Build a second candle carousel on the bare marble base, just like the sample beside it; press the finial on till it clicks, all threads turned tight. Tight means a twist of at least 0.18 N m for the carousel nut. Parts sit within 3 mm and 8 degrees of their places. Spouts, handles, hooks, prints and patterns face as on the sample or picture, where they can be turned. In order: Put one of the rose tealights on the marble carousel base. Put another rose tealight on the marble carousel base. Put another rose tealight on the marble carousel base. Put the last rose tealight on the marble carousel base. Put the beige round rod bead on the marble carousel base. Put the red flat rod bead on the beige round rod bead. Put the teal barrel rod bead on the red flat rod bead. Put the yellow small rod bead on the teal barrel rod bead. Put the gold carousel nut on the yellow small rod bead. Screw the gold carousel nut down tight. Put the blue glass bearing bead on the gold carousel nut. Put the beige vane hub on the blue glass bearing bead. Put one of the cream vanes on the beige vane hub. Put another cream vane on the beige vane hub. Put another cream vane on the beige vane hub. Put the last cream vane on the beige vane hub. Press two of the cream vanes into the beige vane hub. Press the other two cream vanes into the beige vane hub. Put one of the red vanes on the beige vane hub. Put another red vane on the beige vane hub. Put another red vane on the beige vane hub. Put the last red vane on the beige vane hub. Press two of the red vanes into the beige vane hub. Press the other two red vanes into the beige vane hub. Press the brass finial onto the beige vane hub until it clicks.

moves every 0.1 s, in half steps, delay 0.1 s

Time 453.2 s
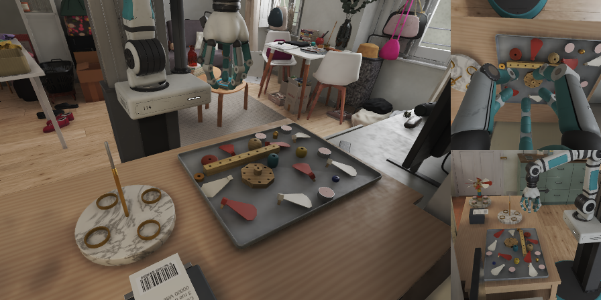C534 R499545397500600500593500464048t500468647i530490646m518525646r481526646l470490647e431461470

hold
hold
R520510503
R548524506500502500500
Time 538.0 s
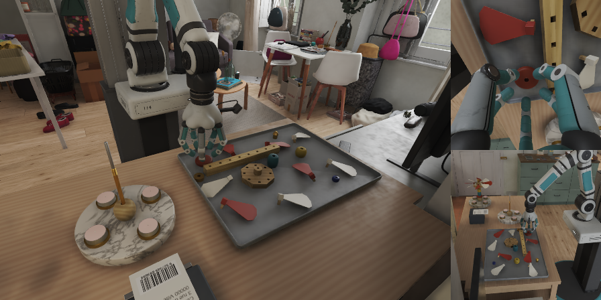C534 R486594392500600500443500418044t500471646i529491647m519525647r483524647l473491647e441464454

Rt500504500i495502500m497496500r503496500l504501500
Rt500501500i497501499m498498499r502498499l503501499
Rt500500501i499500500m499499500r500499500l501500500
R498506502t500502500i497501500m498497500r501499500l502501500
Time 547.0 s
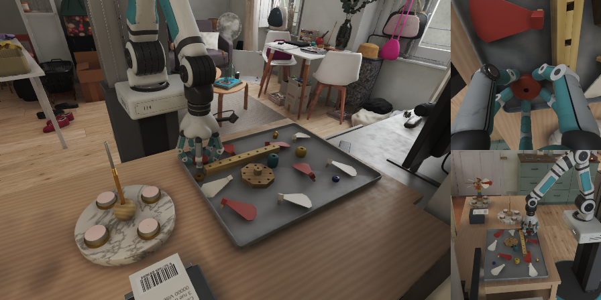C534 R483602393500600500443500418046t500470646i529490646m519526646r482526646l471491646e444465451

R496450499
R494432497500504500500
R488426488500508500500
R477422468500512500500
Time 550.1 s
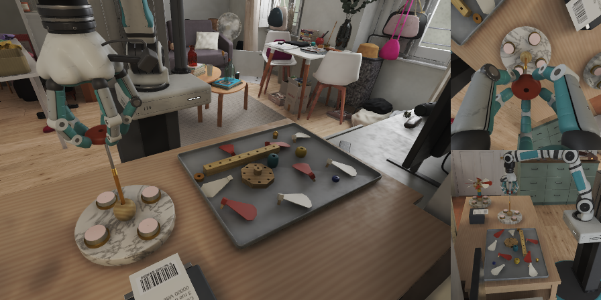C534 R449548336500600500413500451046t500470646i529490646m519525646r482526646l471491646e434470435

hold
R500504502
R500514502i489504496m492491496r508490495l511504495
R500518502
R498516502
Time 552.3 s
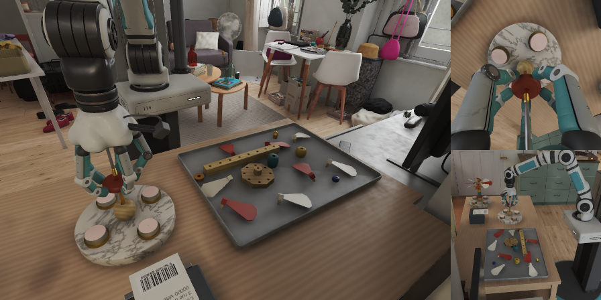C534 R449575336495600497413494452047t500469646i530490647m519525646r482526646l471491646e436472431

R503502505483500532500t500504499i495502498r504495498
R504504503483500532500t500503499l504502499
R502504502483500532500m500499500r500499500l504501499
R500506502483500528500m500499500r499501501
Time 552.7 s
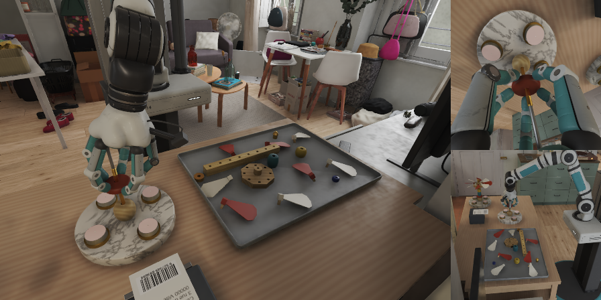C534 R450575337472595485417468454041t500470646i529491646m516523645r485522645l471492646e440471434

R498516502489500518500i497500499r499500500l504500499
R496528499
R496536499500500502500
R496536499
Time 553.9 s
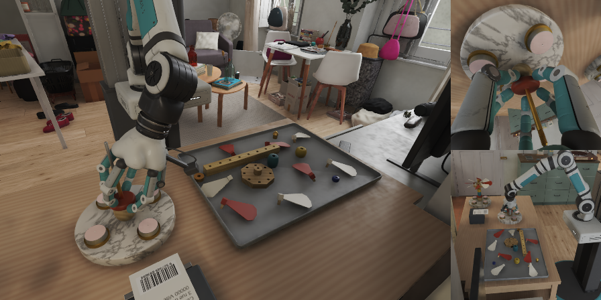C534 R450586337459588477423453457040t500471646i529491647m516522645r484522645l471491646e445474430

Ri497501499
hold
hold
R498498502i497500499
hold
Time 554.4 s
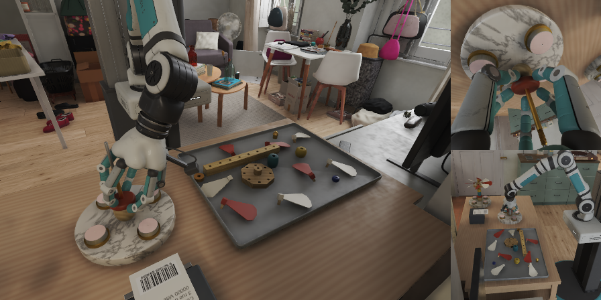C534 R450586337459588477423453457040t500471646i529491647m516522645r484522645l471491646e445474430

hold
Rl504499499
Rt500501499i498500499l502500499
Rt500501500i499500500l501500500
Rt500499500i501500500l499500500
Rm501501500r499501500
Rt500499500i501500500l499499500
Rt500498500i501499500m501502500r499502500l498499500
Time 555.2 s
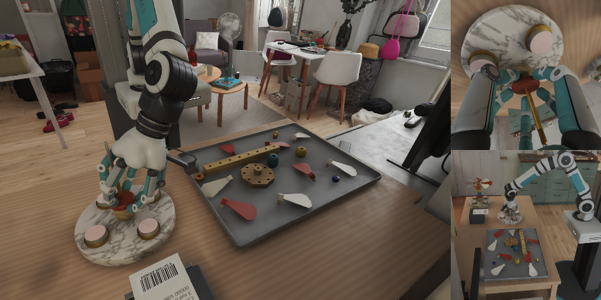C534 R450586337459588477423453457041t500470646i530491647m516522645r484522645l470491646e445474430

Rt500496500i504499500m503504500r497504500l495498500
Rt500494500i505498500m504506501r496506501l494498500
Rm504506501r496506501l496498500
Rt500497500i503499500m503504501r497504501l499499501
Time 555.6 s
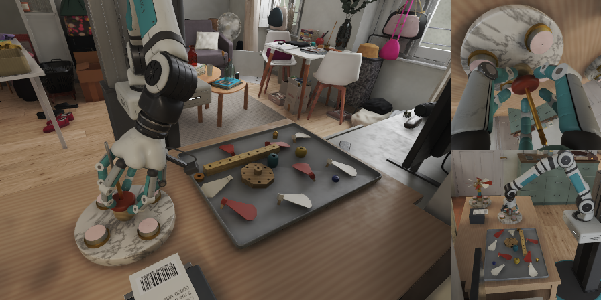C534 R450586337459588477423453457052t500465646i534489647m520527645r480527645l465489646e445474430

R500494502
R503484505
R514472511
R535464520r499501500
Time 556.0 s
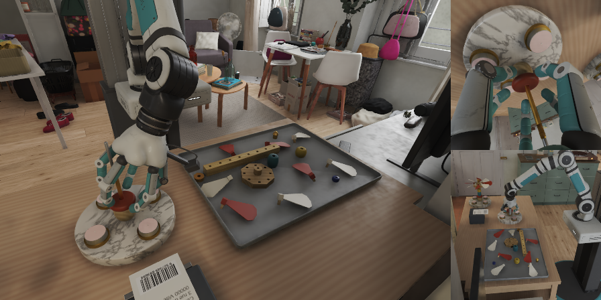C534 R451584337459588477423453457058t500463646i536488647m522530646r479529646l464489647e445473431

R552462531504494501500
R566462540510482500500
R576470545519472497500
R583482550523462496500
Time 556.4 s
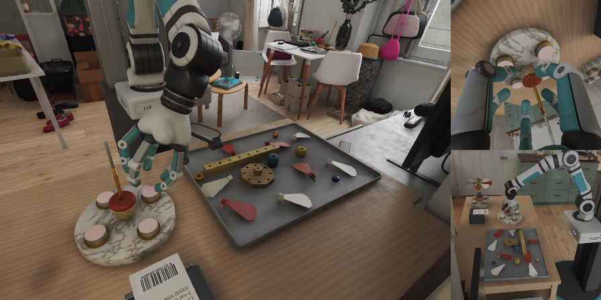C534 R464576345461589478427455448059t500463646i536488647m522530646r478530646l465489647e447471437

R586494555525456496500
R586498555523456494500
R586500555523456494500
R586502555521454493500
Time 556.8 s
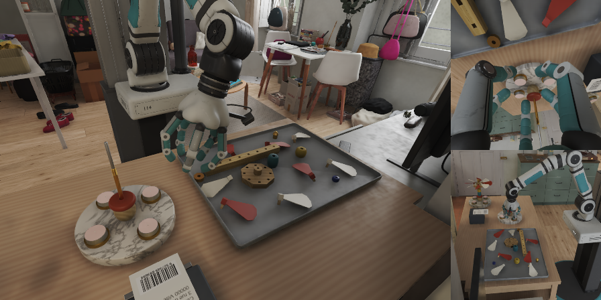C534 R484575356470594483448469420059t500463646i536488647m522530646r478530646l465489647e450470441

R586504555522454492500
R586506555520454491500
R586508555518452491500
R586510557516452489500
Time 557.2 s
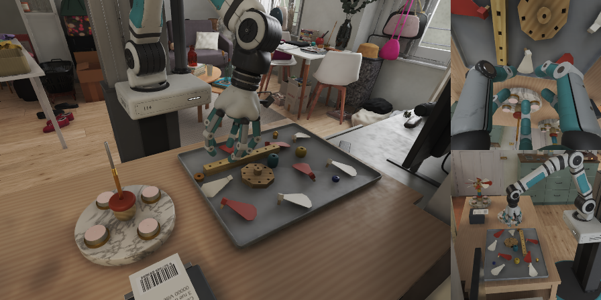C534 R504576369480597489479485403059t500463646i536488647m522530646r478530646l465489647e454470444

R584514557516454489500
R582518556516454489500
R580524554514452488500
R576532551510452488500
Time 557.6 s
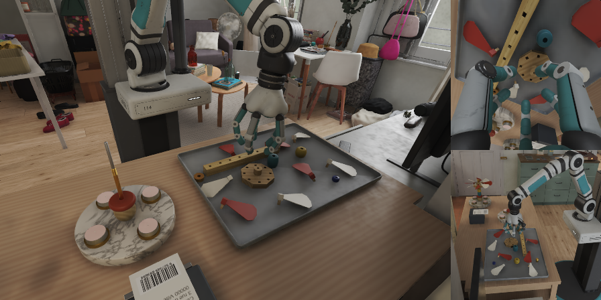C534 R523580382491599495515497401059t500463646i536488647m522530646r478530646l465489647e460472445

R561540545508458487500
R538542529508468489500
R518536515505478493500
R505518505
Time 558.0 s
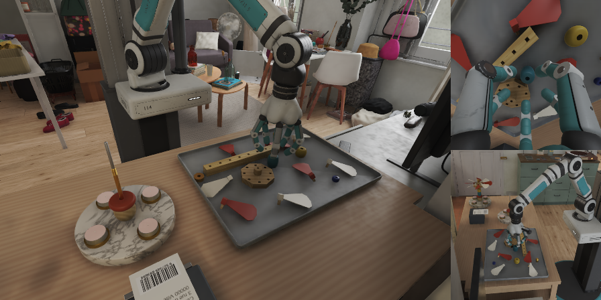C534 R536589390499600500542500409059t500463646i536488647m522530646r478530646l465489647e466475444

R500502502500496498500
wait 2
R496498499
hold
R494498499
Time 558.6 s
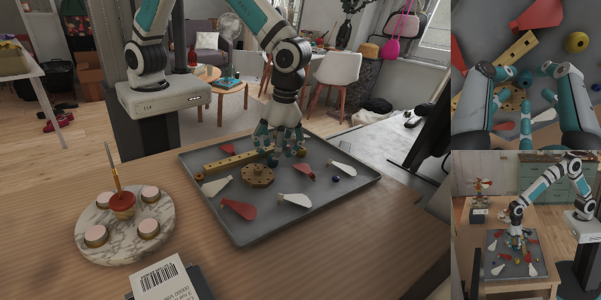C534 R536591390500600500545500411059t500463646i536488647m522530646r478530646l465489647e467475444

hold
R496498497
hold
hold
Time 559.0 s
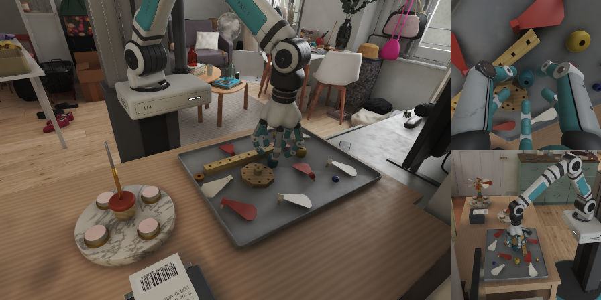C534 R536591390500600500545500411059t500463646i536488647m522530646r478530646l465489647e467475443

R498506502i499500500l502500500
R499514504t500504501i495502500m498497501r502497501l505501500
R500518502t500507501r504494501l505502500
R498520500t500505500i495502500m497496500r504495500l505502500
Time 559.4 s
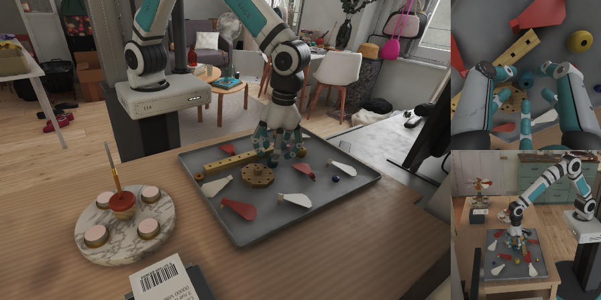C534 R536592390500600500545500411058t500464647i534489647m521529646r478530646l466489647e467476443

R496524501t500506500i495502500m496495500r504495500l505502500
R498524502t500503499i497501499m498497499r502498499l503501499
R498514500t500506498i493502497m495494497r505494497l507502497
Rt500501500i498500500m499498500r501498500l501500500
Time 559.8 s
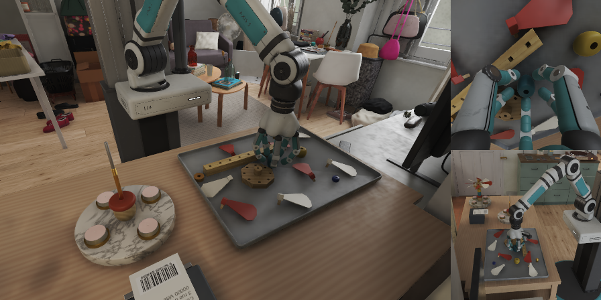C534 R536598390500600500545500411044t500471647i529491647m518524647r482524647l472491647e469477442

Rt500503499i497501499m498497499r502497499l503501499
Rt500499500i502499501m501501501r499501501l498499501
R498498502t500499501i501500501l499500501
Rt500498501
R500498502
hold
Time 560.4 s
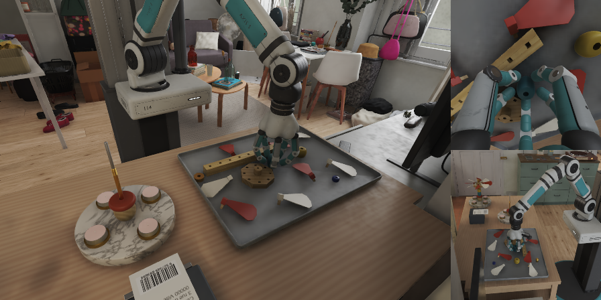C534 R536599390500600500545500411039t500472647i527491646m516522646r484522646l474491647e469478441

hold
hold
Rt500504500i497501500m498498500r502498500l504501500
Rt500505500i495501500m496495500r504495500l505501500
Rt500505500i495501500m497497500r502497500l505502500
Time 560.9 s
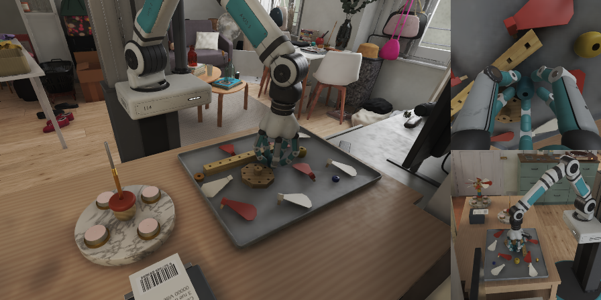C534 R536599390500600500545500411037t500474647i526492647m516522646r485521646l475492647e470478441

Rt500505500i495502500m497496500r503496500l505502500
Rt500505500i495502500m498496500r503496500l505502500
Rt500501500m499498500r501498500l501500500
R498498502t500503498i495501497m497496498r502496498l506502497
Rt500507496i491503494m494493495r505493495l510503494
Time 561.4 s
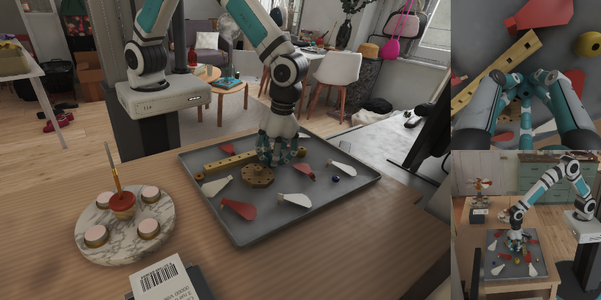C534 R536598390500600500545500411029t500478648i521493648m513518647r487518647l479493648e469478441

Rt500510495i488504493m493490493r507490493l513504493
Rt500509496
R498484500t500508496
R498462500m493491495
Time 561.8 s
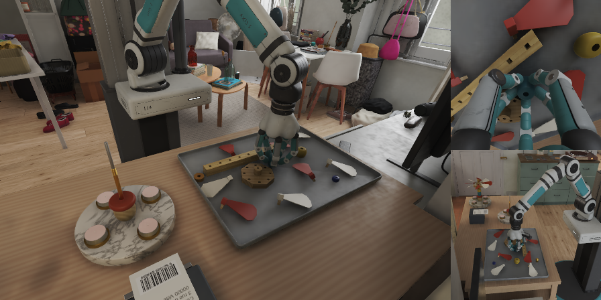C534 R536599391500600500545500411027t500479646i520493646m512517646r487517646l480494647e469478441

R494442499500506500500
R487432494500514500500
R472432483500524500500
R450436471500530500500
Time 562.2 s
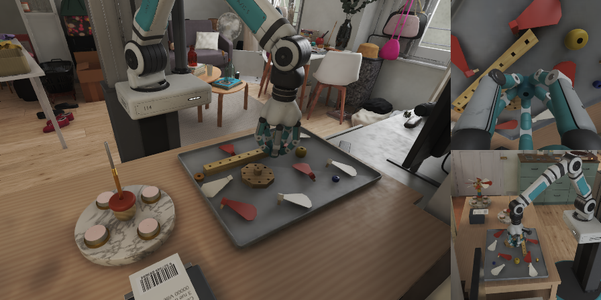C534 R535588390500600500541500409027t500479646i520493646m512517646r487517646l480494647e465474444

R433440462500534500500
R426444457500536500500
R424448455500536500500
R423450452500536500500
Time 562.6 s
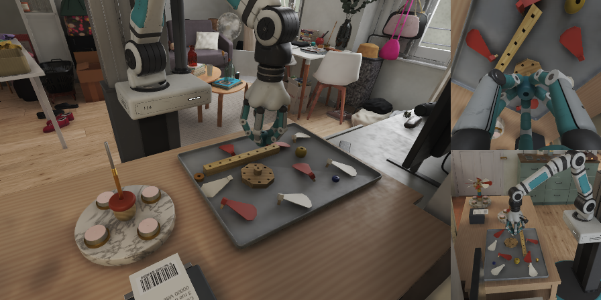C534 R523574382500600500517500401027t500479646i520493646m512517646r487517646l480494647e455469447

R423452452500538502500
R423452454500538502500
R423450454500536500500
R423450454498536500500
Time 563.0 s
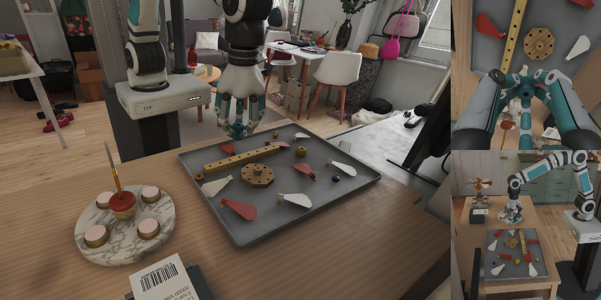C534 R506564372500600500488500401027t500479646i520493646m512517646r487517646l480494647e447467448

R423450452498536502500
R423450452500536502500
R423452452500536500500
R423454454500536500500
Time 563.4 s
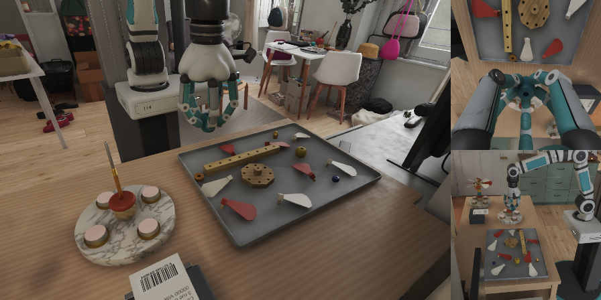C534 R487552360500600500458500409027t500479646i520493646m512517646r487517646l480494647e441466448

R423454454500536500500
R421456452500536502500
R419462452500536502500
R417470451498536500500
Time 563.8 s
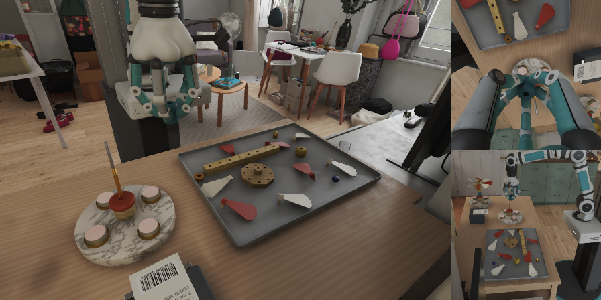C534 R472543350500600500437500422027t500479646i520493646m512517646r487517646l480494647e438466445

R419484454498534500500
R424500457498532500500
R439516465500528502500
R459530477500522502500
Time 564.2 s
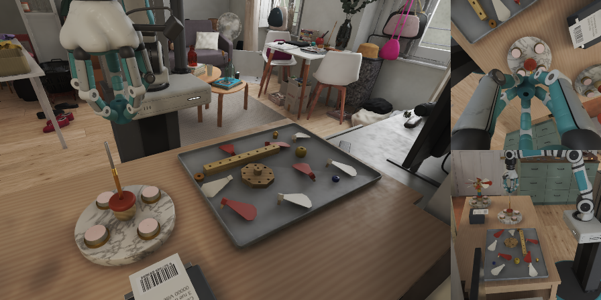C534 R455540340501600499419500442027t500479646i520493646m512517646r487517646l480494647e435468440

R480528488500514500500
R492512499500506500500i489503495r507491495l512505494
hold
hold
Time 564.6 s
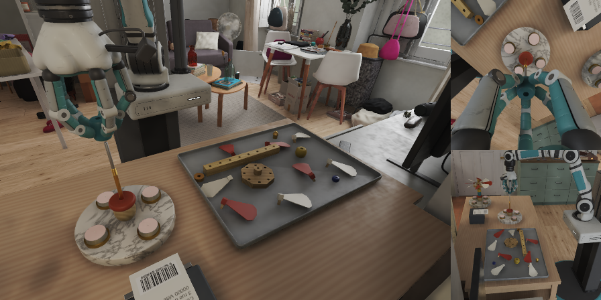C534 R449545336500600500412500452027t500479646i520493646m513517646r487518646l480494647e434469436

hold
hold
R500506502
R500514502
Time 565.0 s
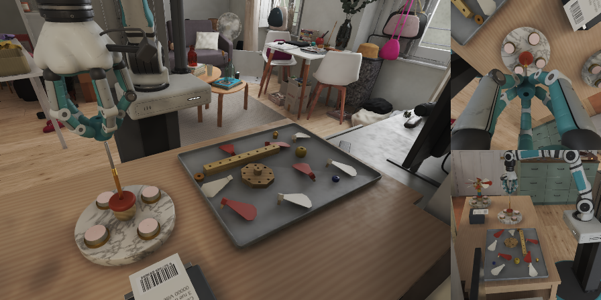C534 R449546336500600499412500452027t500479646i520493646m513518646r488518646l480494646e434469436

R500514502
R498514502
R498528502
R498542502
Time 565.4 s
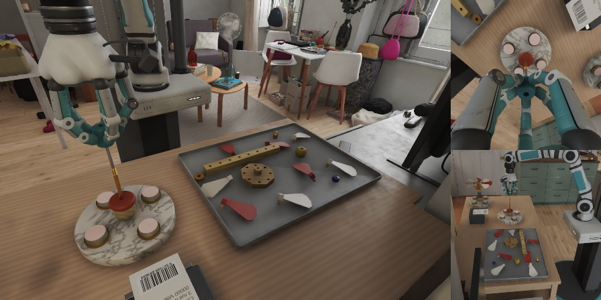C534 R449549336500600499413500452027t500479646i520493646m513518646r488518646l480494646e434469436

R500548502
R500546502500500500500
R500538502
R498530502
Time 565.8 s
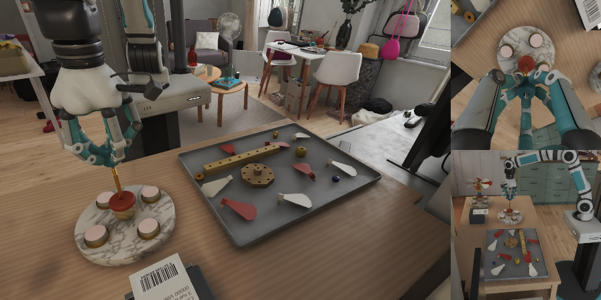C534 R449560336500600500412500452027t500479646i520493646m513518646r488518646l480494646e434470434

R498538502m492491494l512503493
R500550502
R500552500
R500544502
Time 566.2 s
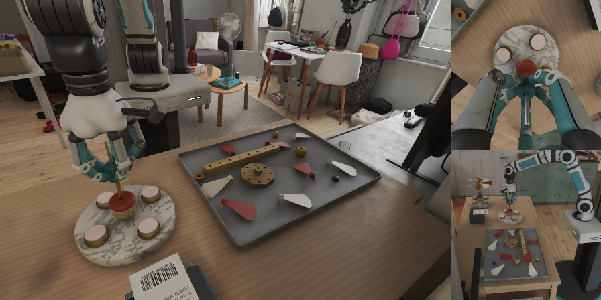C534 R449571336500600500412500452027t500479646i520493646m512518646r488518646l480494646e435472431

R498526502
hold
hold
hold
R502498502494500509500i490503495m493492495r506491495l510504495
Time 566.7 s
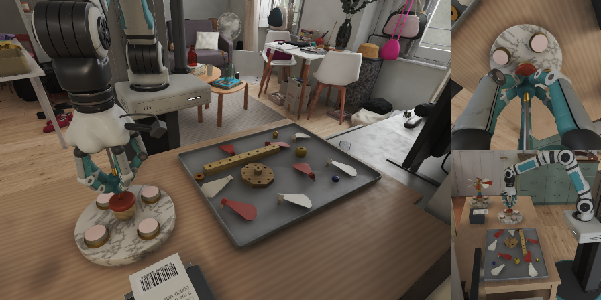C534 R449574336500600500412500452027t500479646i520493646m512518646r488518646l480494646e435473429

R502498502489500518500t500506497i492502496m494494496r504493496l509503496
R503498505485500526500t500505498i494502497m495495497r504494497l507503497
R503500505484500532500t500504498m495496497r503495497l507502497
R503502505483500532500i495501498l506502497
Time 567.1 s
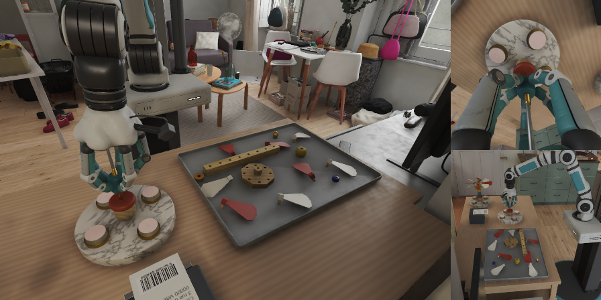C534 R449575336488599493413486452027t500479646i520494646m513518646r487518646l480494646e437471432

R503504505483500532500t500503498i496501498m496496497r504495497
R501504504483500530500t500503499r504496498l505502498
R502506502485500526500r504497498l504502498
R500514502491500517500t500503499i496501499l504502499
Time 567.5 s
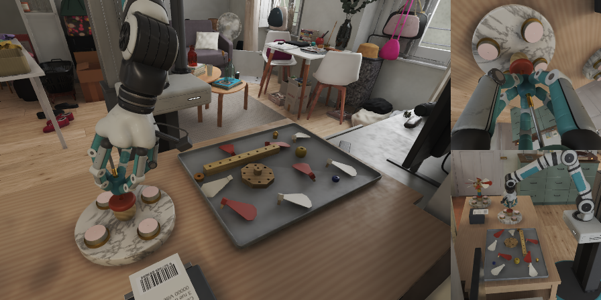C534 R450575337463591479421458456029t500479646i521493646m513519646r486518646l480494646e443471434

R498522500i497501499r505497498l503502499
R496520499
R496514501
R496508501m497495498
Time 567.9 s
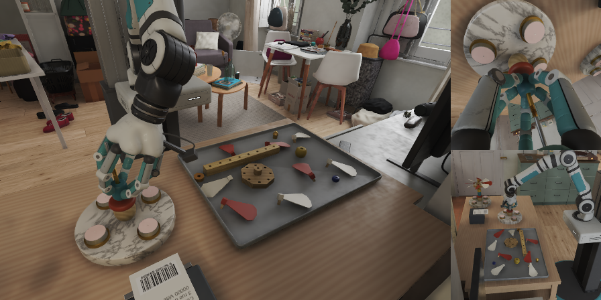C534 R450579337459588477423453457029t500478646i520493646m513519646r486518646l480494647e444472433

Ri497502499
hold
hold
Rt500502499i498501499m498498499r502498499l502501499
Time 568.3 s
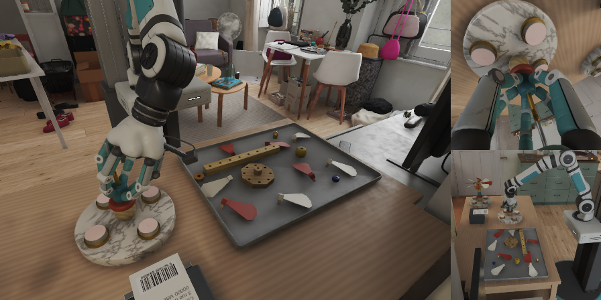C534 R450580337459588477423453457029t500478646i521493647m514519647r487519646l480494647e444472433

Rt500499500i499500500m499500500r500499500l499500500
Ri501500500m500501500r500501500
Rt500499500m501501500r500501500
Rt500499500i501500500r500501500l499500500
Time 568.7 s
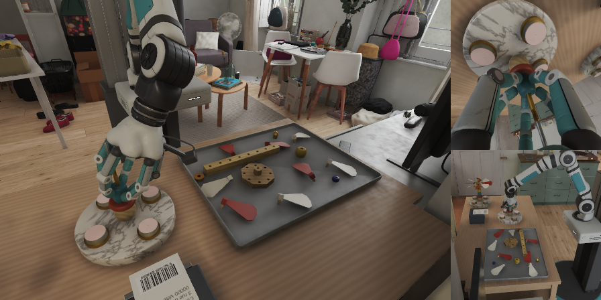C534 R450580337459588477423453457032t500477647i522493647m514520647r486519647l479494647e444472433

Rt500499500i502499500m501501500r499501500l498499500
Rt500495500i505498500m503503500r497504500l495498500
Rt500494500m502503500l495498500
Rt500496500m501501500r498502500
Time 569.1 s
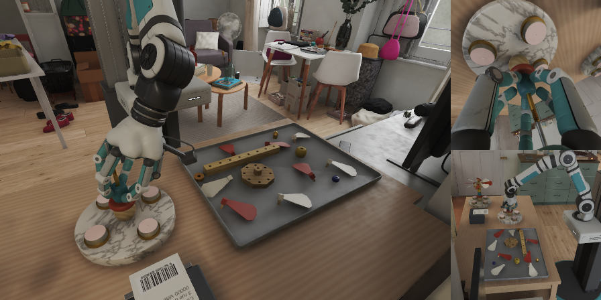C534 R450580337459588477423453457040t500472647i526491647m516523647r484523647l475492647e444472432

Rt500499500
R500488502
R504468503
R511458508
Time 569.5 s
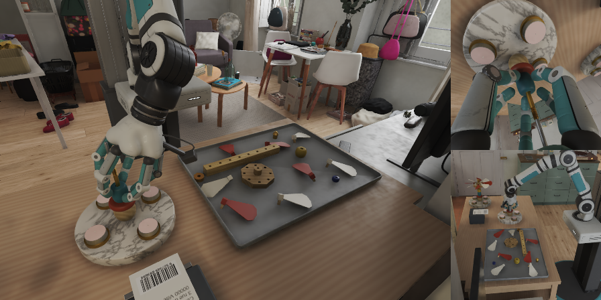C534 R450578337459588477423453457041t500471647i527491647m516523647r483523647l473492647e444472433

R522464516
R539466523500500498500
R555462532
R568464540503500496500
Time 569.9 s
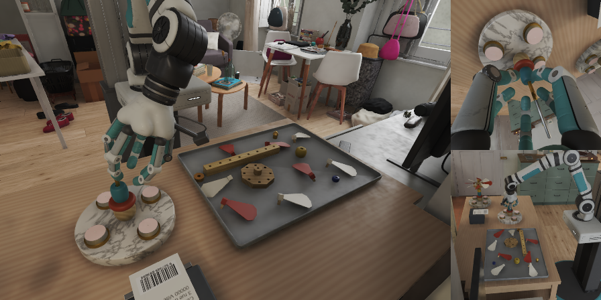C534 R459569342459588477423453457041t500471647i527491647m516523647r483523647l473492647e445469439

R579476548505500493500
R584490553506500489500
R586502553506500489500
R586508555508500489500
